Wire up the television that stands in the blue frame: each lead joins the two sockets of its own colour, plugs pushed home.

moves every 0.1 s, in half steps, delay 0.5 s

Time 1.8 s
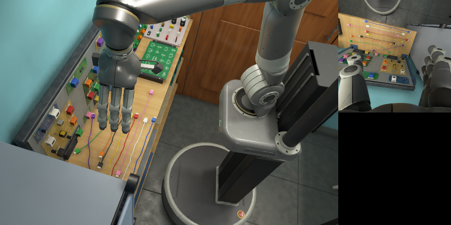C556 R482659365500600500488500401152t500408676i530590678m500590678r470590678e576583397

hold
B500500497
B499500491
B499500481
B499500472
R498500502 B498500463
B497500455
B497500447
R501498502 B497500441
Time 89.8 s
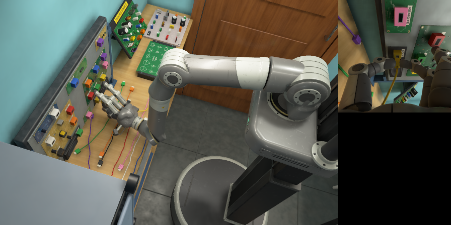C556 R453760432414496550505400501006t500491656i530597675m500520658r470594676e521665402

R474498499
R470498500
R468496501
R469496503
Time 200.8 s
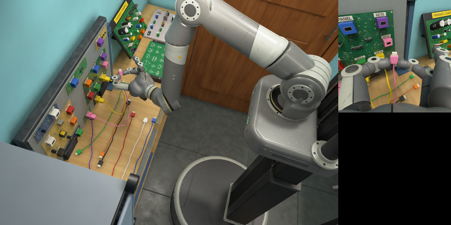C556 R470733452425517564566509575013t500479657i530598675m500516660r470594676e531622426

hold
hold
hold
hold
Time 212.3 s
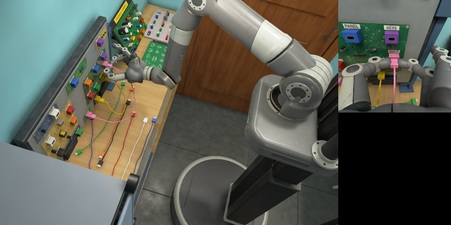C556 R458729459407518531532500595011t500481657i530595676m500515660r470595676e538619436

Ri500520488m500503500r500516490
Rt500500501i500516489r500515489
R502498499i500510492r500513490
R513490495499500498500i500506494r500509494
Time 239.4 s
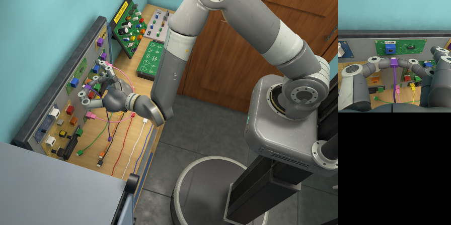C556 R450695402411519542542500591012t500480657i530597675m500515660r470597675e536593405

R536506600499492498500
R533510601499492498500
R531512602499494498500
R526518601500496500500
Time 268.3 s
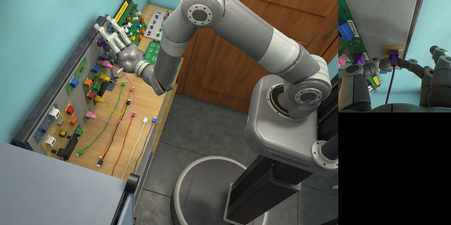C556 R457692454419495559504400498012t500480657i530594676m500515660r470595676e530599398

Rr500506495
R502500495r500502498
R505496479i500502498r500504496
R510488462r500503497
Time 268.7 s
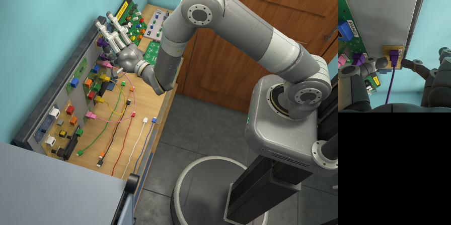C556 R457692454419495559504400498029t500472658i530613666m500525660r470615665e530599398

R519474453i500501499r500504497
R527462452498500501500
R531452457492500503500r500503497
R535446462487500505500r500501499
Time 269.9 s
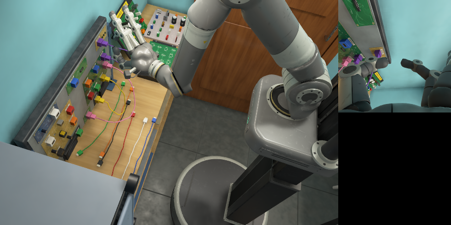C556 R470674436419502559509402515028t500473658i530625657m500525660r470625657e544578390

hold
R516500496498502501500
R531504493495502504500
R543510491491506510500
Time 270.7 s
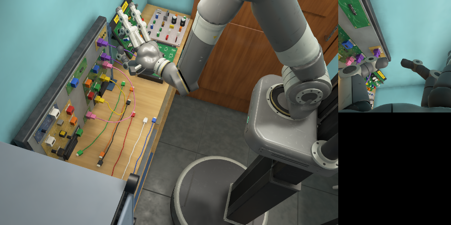C556 R473671435420503559511403521028t500473658i530625657m500525660r470625657e550572389

R538570512471528536500
R540580515469534537500
R543590518465540538500e451578484
R544594522462546535500e464566500
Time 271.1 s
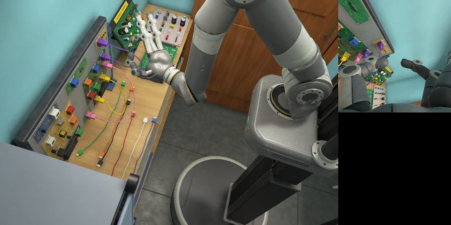C556 R485677434425501566528410533028t500473658i530625657m500525660r470625657e546576388

R546596526459548532500e475548520
R546598528455550529500e486532543
R547598530451552524500e498516569
R546598532446554522500e511502594
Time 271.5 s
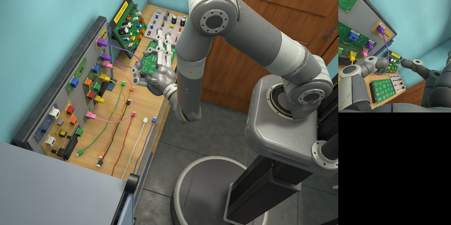C556 R494694437442500581559431542028t500473658i530625657m500525660r470625657e532593383

R542596534444552521500e523494611
R540588534442548517500e537486625
R538582535442546515500e551484633
R538576533442542515500e563486632
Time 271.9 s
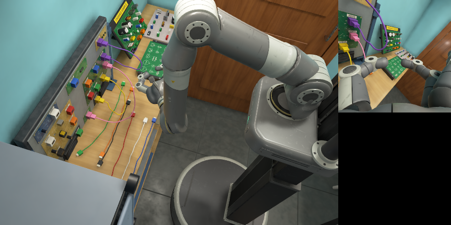C556 R505716443474517595587463531028t500473658i530625657m500525660r470625657e526605386

R535570532442538515500e575492630
R531564531444536516500
R528558530447534517500e584500608
R528554530447530517500
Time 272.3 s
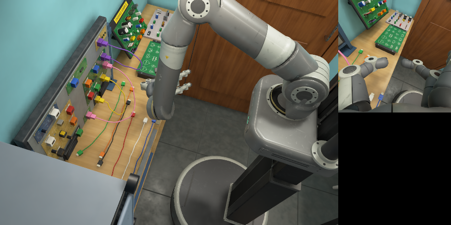C556 R515735449502549587598483507028t500473658i530625657m500525660r470625657e530606409

R526548529451528518500
R523542528454528519500
R520540525454528521500
R517536524455528523500e634560592
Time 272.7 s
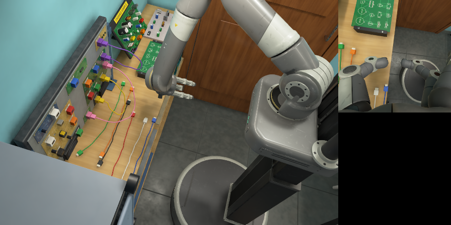C556 R523754456518584551597493477028t500473658i530625657m500525660r470625657e544605436

R515532522457528522500e641578583
R500526523460528523500
R479522525463528522500
R449516525474520516500
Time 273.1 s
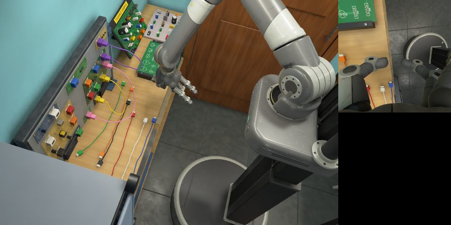C556 R528765461512598514590495457028t500473658i530625657m500525660r470625657e564610457

R419510528484512510500
R398506529
R389506528
R385506529501500502500
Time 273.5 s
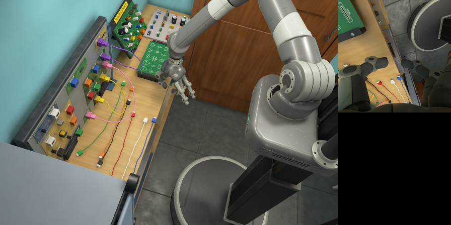C556 R528771466495598482579493439028t500473658i530625657m500525660r470625657e592625474

R388506530e417564471
R395508528e423570464
R405510524e429574458
R422510520e435566456
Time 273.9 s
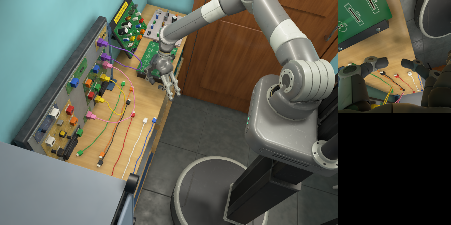C556 R512773471487595473574491434028t500473658i530625657m500525660r470625657e593641477

R440510518e443554455
R462508512e462536467
R483504511
hold
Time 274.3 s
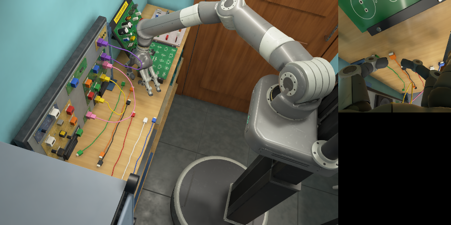C556 R484775479487595472574490434028t500473658i530625657m500525660r470625657e575656470

hold
hold
R499508503494500496500t500502499i500499501m500497499r500499501
R494520500t500506497i500496504m500491496r500495505
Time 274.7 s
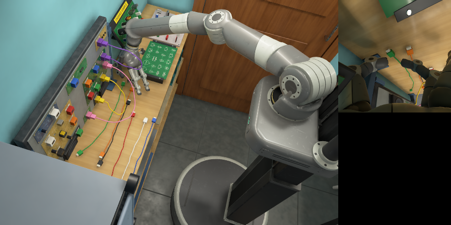C556 R473777481485596475574494433028t500473658i530625657m500525660r470625657e564667462

R493528498t500503499i500499501m500496499r500499501e470546464
R497528497495500498500t500507497i500494505m500490496r500495504e474546463
R499524496t500498501i500502498m500504502r500502498
R497518497
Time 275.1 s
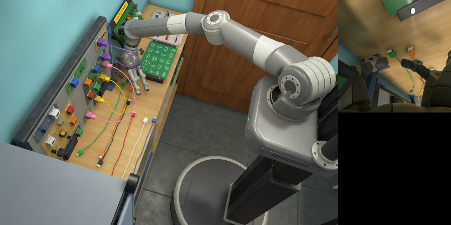C556 R472777481486596475574493433028t500473658i530625657m500525660r470625657e563668461

R504516501m500507503
R511514500t500498501r500502498
R517512500t500498502
R521512499t500498503
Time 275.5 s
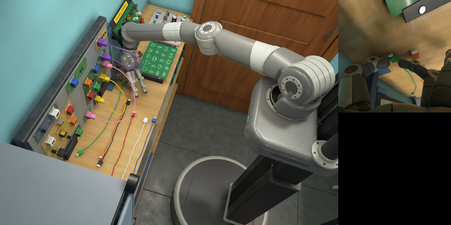C556 R471783481488595473574490433015t500478656i530621660m500517657r470621660e557675454

R521510499t500497504
R516508498
Rt500497505
R508508499
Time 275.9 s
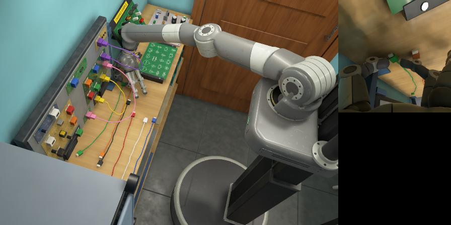C556 R471783480487595473574491433023t500476656i530624657m500523660r470624657e556677453

Rt500497505
Rt500496505
Rt500494505m500502500
R504508501504500499500
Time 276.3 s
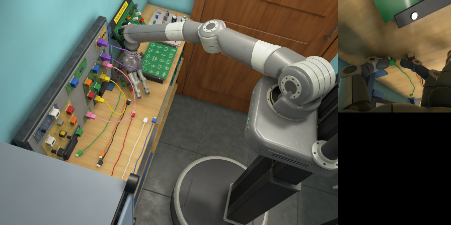C556 R474784480488596473574490433024t500476656i530624657m500523660r470624657e561675457

R504506501509500497500t500493505
R504504499511502494500
R499504496512502493500
R492502496515502494500
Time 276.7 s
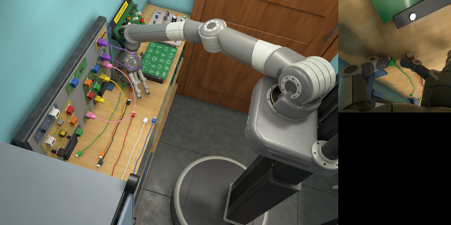C556 R474784480488596473574491433024t500476657i530624657m500523660r470624657e561675457

R490504497515502494500t500499500
R489506500513502495500t500501499
R490508502509500497500t500503498m500500501
R494512500t500503497
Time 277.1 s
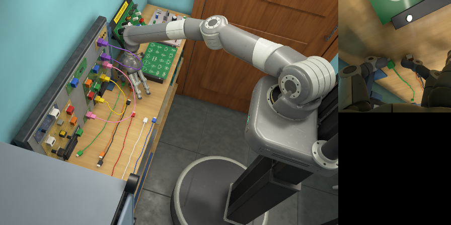C556 R475784481490597479573493432029t500472660i530624657m500525660r470625657e562672459

R497516499502500499500
R504514499
R511512496m500502502
R515512495m500504503
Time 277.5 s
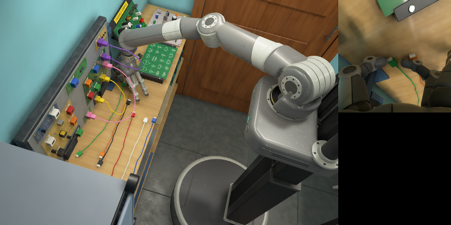C556 R473785480494599490572497431031t500470661i530624657m500524659r470625657e559669458

R517512494
R515512495m500505504
R513512495
R509512497
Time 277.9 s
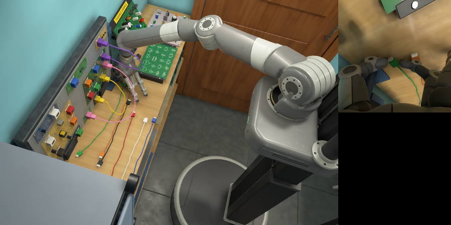C556 R472785480495600491572497431026t500473658i530624657m500522658r470625657e556670455

R506512498m500504503
hold
hold
hold
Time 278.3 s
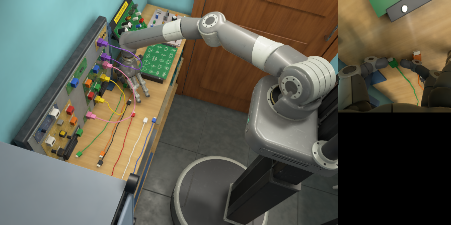C556 R475786479496600491572497431027t500473658i530624657m500523659r470625657e559668458

hold
Rm500501501
Rm500500501
hold
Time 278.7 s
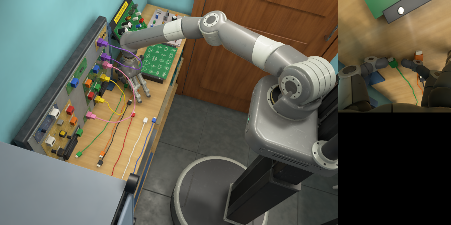C556 R476786479496600491572497431029t500473658i530624657m500526661r470625657e560667459

Rm500499501
hold
Rm500499501
R504512501503496503500
R510510498501490502500m500498500
R517512500501486502500
R522512501501484502500
R523510500502482499500m500503502
R523510500502480499500m500505503
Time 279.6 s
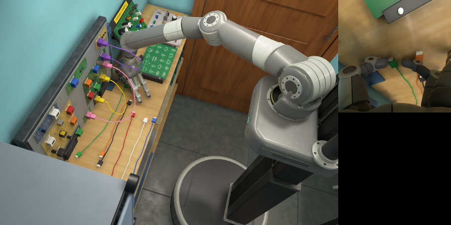C556 R476786479496600491572496431030t500473658i530624657m500526661r470625657e560668459

R521510499500482500500m500506503
R521510499500484500500
R515510501500488500500m500507503
R504510501500492500500m500507504
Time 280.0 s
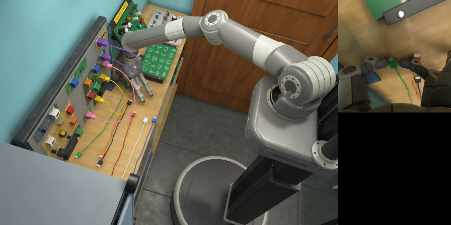C556 R478786478497599490577496436025t500473658i530624657m500521659r470625657e562667460

R496510499501494502500m500507503
R492510495501496502500t500500501
R492510490
R493510486501498502500m500500501
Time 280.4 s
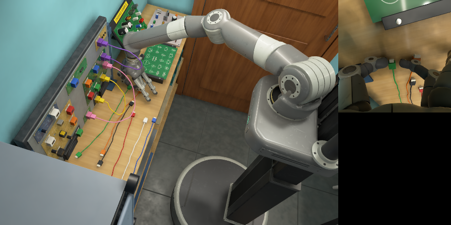C556 R482786478500599489585494448025t500473658i530624657m500521659r470625657e564667462

R492510484t500500501m500499500
R494510483501498502500t500503499i500496503m500492496r500496504
R494510485t500507498i500493506m500486494r500493506
Rt500510496i500492506m500481491r500493506
